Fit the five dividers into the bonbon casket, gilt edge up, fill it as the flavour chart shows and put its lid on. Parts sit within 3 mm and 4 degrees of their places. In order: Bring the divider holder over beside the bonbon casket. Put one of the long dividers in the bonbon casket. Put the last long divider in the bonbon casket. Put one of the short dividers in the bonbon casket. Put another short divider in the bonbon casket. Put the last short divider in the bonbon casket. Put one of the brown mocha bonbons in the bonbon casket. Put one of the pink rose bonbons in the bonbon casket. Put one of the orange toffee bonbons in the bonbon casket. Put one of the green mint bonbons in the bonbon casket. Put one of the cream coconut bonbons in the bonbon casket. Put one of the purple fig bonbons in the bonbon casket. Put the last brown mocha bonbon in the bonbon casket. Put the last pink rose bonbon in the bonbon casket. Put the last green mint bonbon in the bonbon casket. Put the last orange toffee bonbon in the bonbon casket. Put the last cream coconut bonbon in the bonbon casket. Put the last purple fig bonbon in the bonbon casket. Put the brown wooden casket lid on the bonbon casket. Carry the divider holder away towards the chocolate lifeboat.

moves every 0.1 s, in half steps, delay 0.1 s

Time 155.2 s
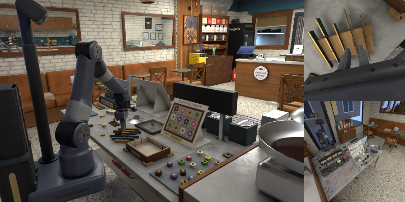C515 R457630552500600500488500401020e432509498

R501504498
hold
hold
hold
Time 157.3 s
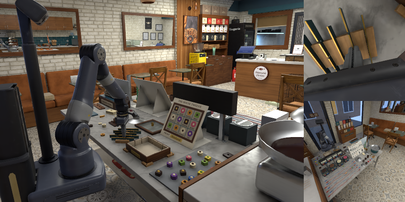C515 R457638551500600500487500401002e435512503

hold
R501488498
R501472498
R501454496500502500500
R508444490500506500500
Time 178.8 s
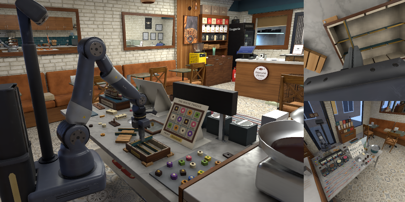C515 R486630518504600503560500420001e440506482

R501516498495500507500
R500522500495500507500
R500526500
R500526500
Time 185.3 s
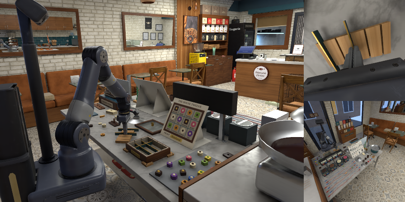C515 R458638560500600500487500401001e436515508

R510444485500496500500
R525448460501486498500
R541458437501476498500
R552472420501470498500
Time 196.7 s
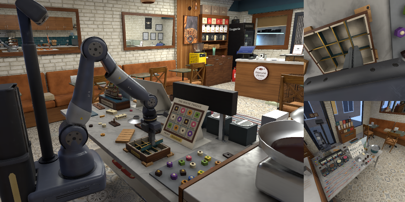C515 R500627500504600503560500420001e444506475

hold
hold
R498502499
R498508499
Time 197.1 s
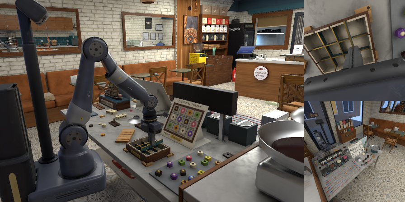C515 R500628500504600503560500420001e444506475

R499512497
R497512497
R497512497499500502500
R498512499496500505500
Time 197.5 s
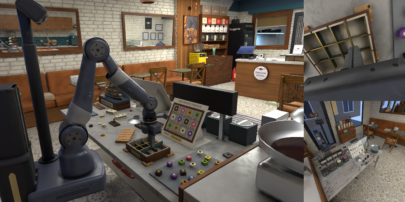C515 R500630500504600503560500420001e446507476

R500518500495500507500
R502522501495500507500
R503524499
R501524498
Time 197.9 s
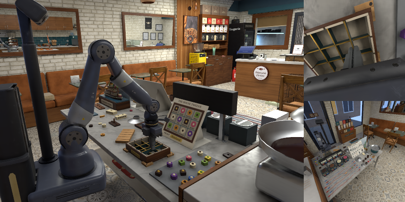C515 R500635500499600500560500420001e450509478

R498520499
R498512499
hold
hold
R500504500500500500519
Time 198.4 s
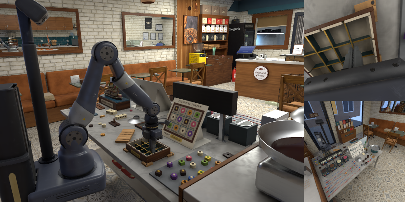C515 R500638500499600500560500420001e454511480

hold
hold
hold
hold
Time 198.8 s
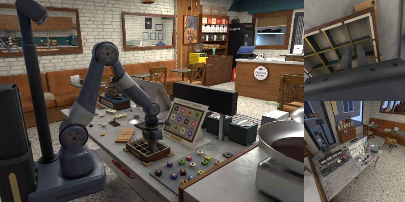C515 R500639500499600500560500420020e454511480

hold
R499490497
R499478497
R501464498500500500520
R502456494
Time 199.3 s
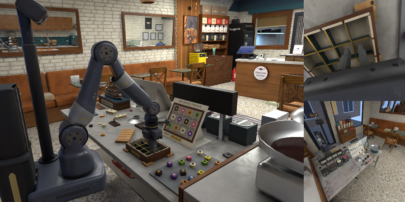C515 R500636500499600500560500420020e452510479

R513458477500498500500
R530466452500494500500
R548476429500490500500
R556488415500486500500
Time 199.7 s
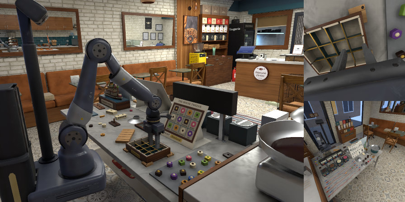C515 R503628495499600500562500422040e448507475

R561496408500486500500
R562498406500486500500
R561500408498484499500
R561502408499484497500
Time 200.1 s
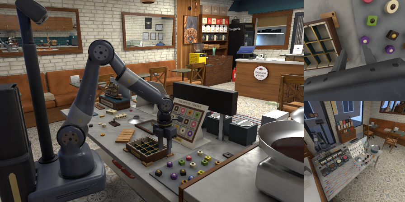C515 R516626476499600500570501428040e455510468

R557506413499486497500
R548510424498488499500
R534514447498490499500
R520518471500494500500
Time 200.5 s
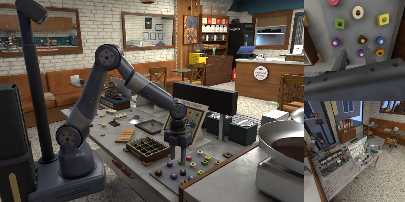C515 R528628457499600500577501436040e463514461

R510516487
R501508496
R498502499
hold
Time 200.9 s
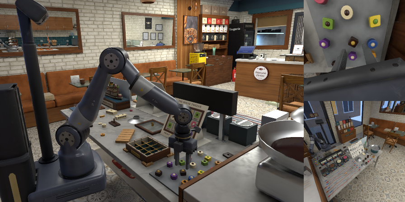C515 R531631453499600500579501438040e467517459

hold
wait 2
R497500501
hold
hold
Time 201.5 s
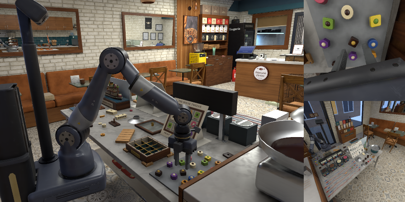C515 R531631453499600500579501438040e467517459

hold
R498512499
R498524499500502500500
R500530500
R499526502
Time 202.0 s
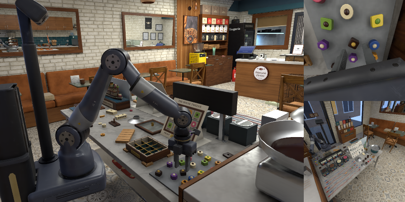C515 R531635453499600500578501438040e468518459

R497518501
R498506499
hold
R500498500501502498497
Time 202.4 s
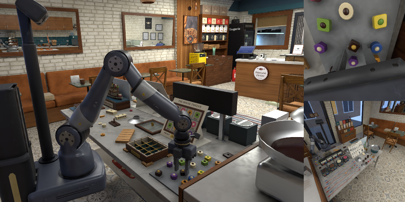C515 R531638453499600500578501438040e471519459

R500498500501502498496
R498498499500500500500
R498498499500500500497
hold
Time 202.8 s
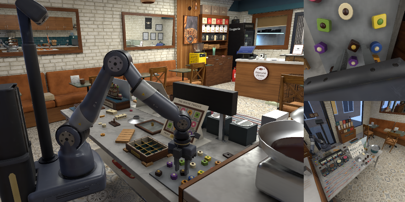C515 R531638453500600500578501437033e470519459

R500500500500500500497
hold
hold
R498500499498500499497
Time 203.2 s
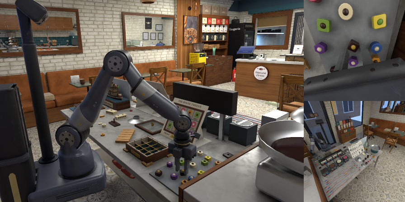C515 R531638453500600500578500437031e470519459

hold
R498500499500500500496
R498500499500500500509
R500500500500500500509
hold
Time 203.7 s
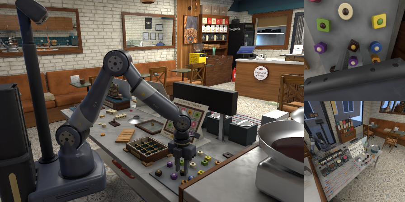C515 R531638453500600500578500437030e470519459

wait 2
R498486499
R497470501
R490450513500496500500
R481438531500492500500
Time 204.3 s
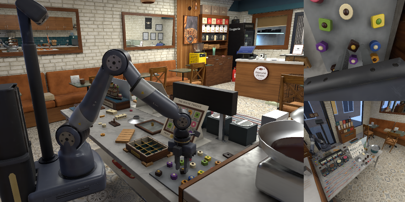C515 R531635454500600500578500437030e469518459

R468446558500488500500
R455462579502484501500
R450480592502482501500
R448492596500480500500
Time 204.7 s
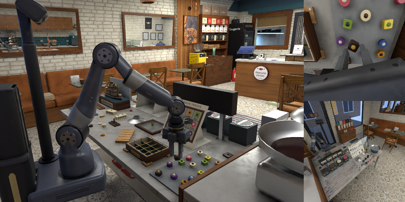C515 R525624465500600500583500444030e458511464

R448498596499480502500
R447498595501480503500
R448500596502480501500
R449500594502482501500
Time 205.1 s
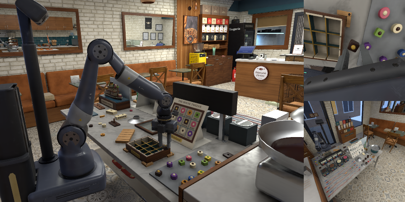C515 R513623486500600499590500457030e451508472

R448500597502480501500
R447500593502480501500
R449502594502482501500
R450506592502482501500
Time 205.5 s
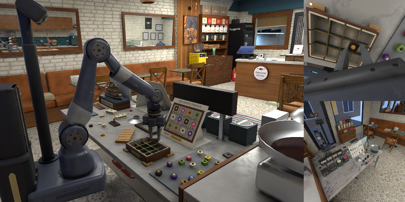C515 R502623507500600499596500471030e446507478

R457512580500482500500
R466518562500484500500
R480522539502490501500
R491520518502496501500
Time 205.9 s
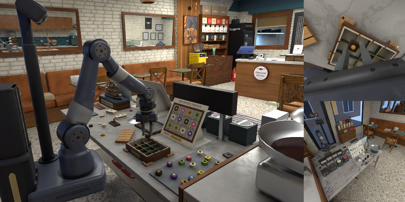C515 R492625524500600499599500484030e444508486

R498514506
R500506500
hold
hold
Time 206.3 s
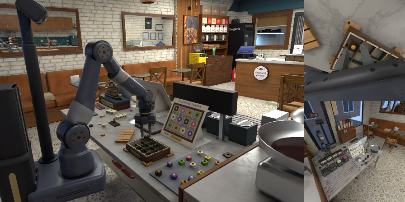C515 R491629527500600500599500486030e446509488

hold
hold
hold
R501500496
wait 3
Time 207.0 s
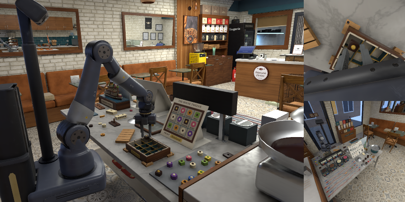C515 R492629527500600500599500486030e446510488

R499514497
R499528497
R501530498
R500522500
R500512500
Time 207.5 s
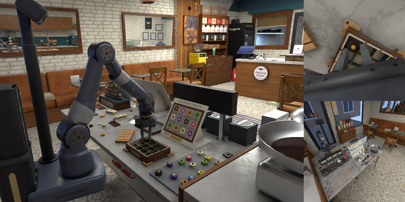C515 R492634527500600499599500486030e448511490

R500504500501500498510
R501500498501500498503
R499500497
hold
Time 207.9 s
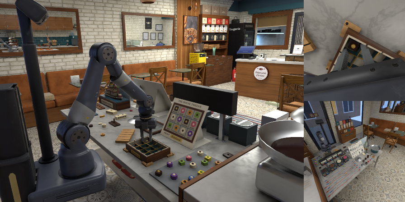C515 R492635527500600500599500486033e449512491

hold
R500498500
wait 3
R500496496
R499492493
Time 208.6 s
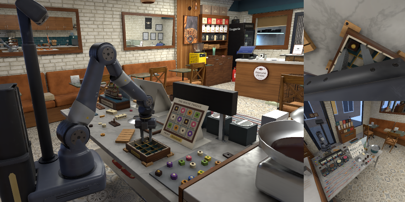C515 R492635527500600500599500486033e449512491

R498484495
R501474496500500500503
R512468487500504500500
R527468476500510500500
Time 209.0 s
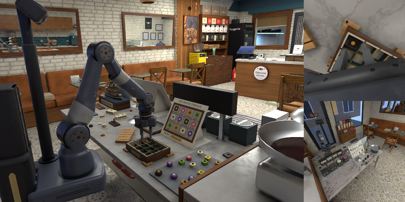C515 R492631526500600500599500485036e447510489

R547474459500518500500
R566484445500526500500
R575492438500532500500
R577496436500534500500
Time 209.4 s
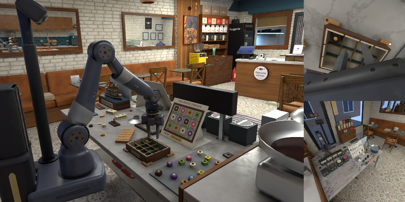C515 R503627516500600500595500470036e449510484

R578498435500534500500
R576498434500534500500
R576498436500534500500
R576500434500534500500
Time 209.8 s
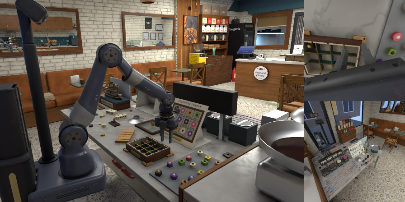C515 R520626503500600500585501447036e458513480

R576502436498534499500
R574502439498534499500
R565506446499530497500
R550512456501524498500
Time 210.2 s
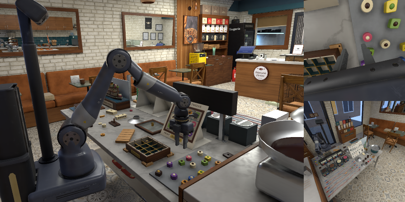C515 R537627489499600500568501427036e468518475

R534516470500518500500
R517518485
R504512495
hold
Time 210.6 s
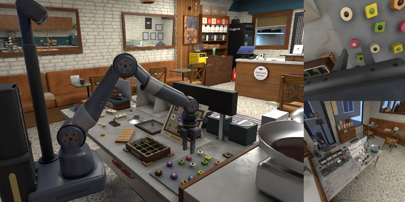C515 R543631484499600500560501420036e475523473

R498500499501500498500
hold
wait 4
R497498501
hold
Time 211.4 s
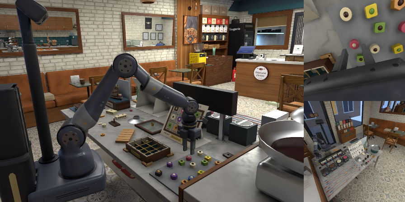C515 R543631484500600500560500420036e475523473

hold
hold
R500512500
R500524500
R500528500
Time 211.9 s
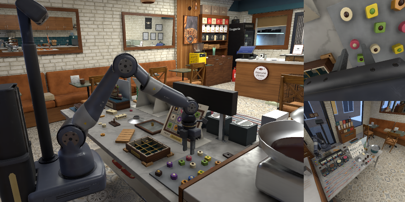C515 R543632484500600500560500420036e475523473

R501526498
R501516498
R498506499
R498500499
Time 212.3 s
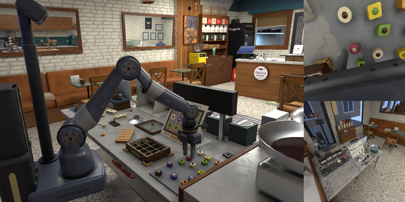C515 R543638484500600500560500420036e478525473

R498498499500500500497
hold
R498498499500500500497
hold
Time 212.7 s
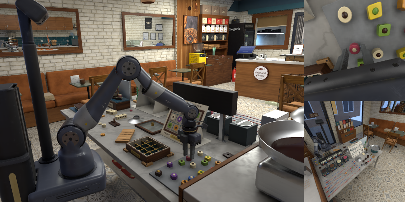C515 R543638484500600500560500420033e478525473

R498500499500500500497
hold
R498500499500500500497
hold
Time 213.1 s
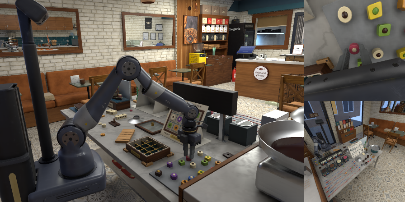C515 R543638484500600500560500420026e478525473

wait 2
R498486499
R497470501
R488450508
R474440517
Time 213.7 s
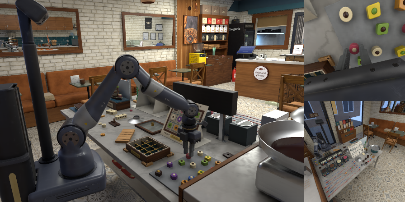C515 R543634484500600500560500420026e476524473

R451446536
R430462556
R418478564
R415490565
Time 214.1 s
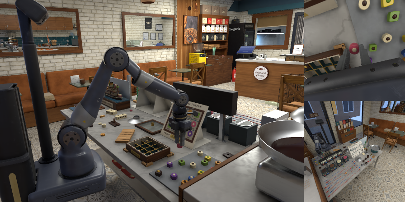C515 R531624494500600500560500420026e466516475

R417496566
R417500566
R415502565
R419506562
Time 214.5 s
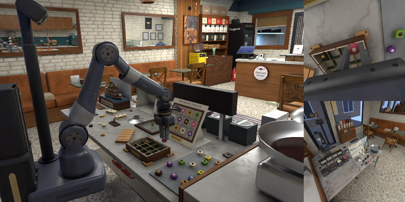C515 R513623508500600500560500420026e454511480

R431512554
R446518543
R466522525
R485520511
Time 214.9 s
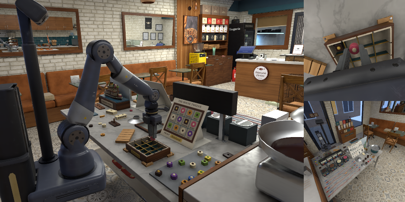C515 R499626519500600500560500420026e448509484

R495514502
hold
R501502498
hold
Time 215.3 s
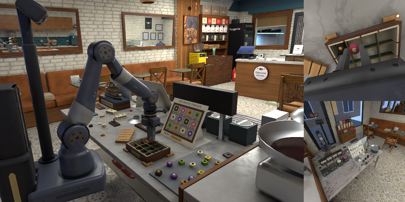C515 R498629520500600500560500420026e449510486

hold
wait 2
R499514497
R501528498
R501528498
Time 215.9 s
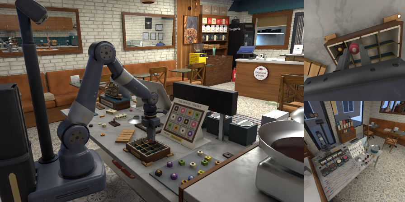C515 R498631520500600500560500420026e449510486

R500522500
R500512500
R498504499500500500503
R499500497
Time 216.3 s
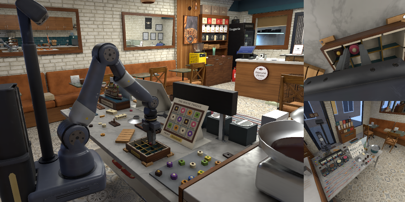C515 R499635520500600500560500420026e452512488

hold
hold
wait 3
R498486499
R501472498500500500505
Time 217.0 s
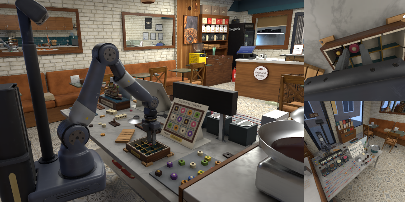C515 R499635520500600500560500420029e453512488

R513466490500498500500
R527466481500492500500
R548472466500484500500
R570482450500476500500
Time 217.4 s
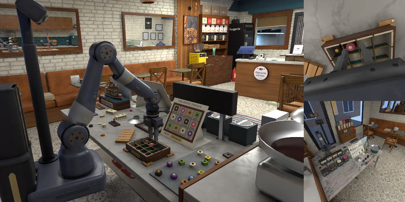C515 R503628517500600500564500423034e450510485

R583490443500470500500
R586496442500470500500
R584498441498470499500
R583498443499470497500
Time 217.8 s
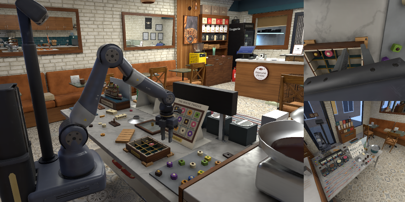C515 R521626505499600500579501438034e458513481

R584498441501468498500
R584500441500468500500
R583500443498470499500
R583498443499470497500
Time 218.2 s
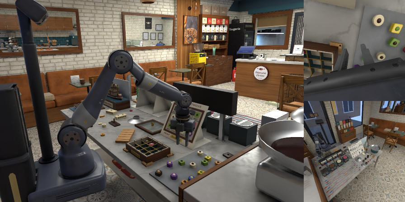C515 R539627493499600500591501458034e469519477

R584498441501468498500
R584498441500468500500
R585500444498468499500
R580502446499470497500
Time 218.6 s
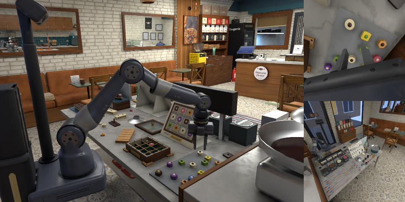C515 R558627480499600500598501481034e481529472

R571508451501472498500
R558512459501476498500
R536516474499484497500
R518516488
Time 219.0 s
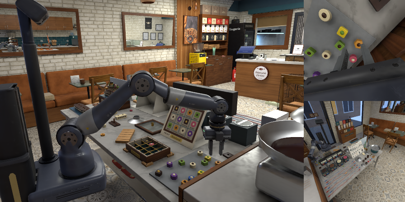C515 R573629471500600500600500501034e492541467

R506510496500498500500
R501504498
hold
hold
